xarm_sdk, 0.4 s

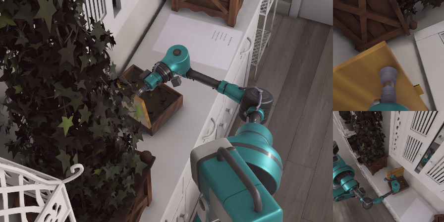R 427 -400 213, 50 85 -18, 30 3 95, 0. Camera 29 571 1539, 18 -57 -80, -96 -29 -1
arm.set_servo_cartesian([427.2, -400.5, 213.4, 100.7, -13.7, 146.9])
arm.set_gripper_position(0)

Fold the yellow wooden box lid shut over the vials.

arm.set_servo_cartesian([428.3, -398.8, 213.1, 100.7, -13.6, 146.8])
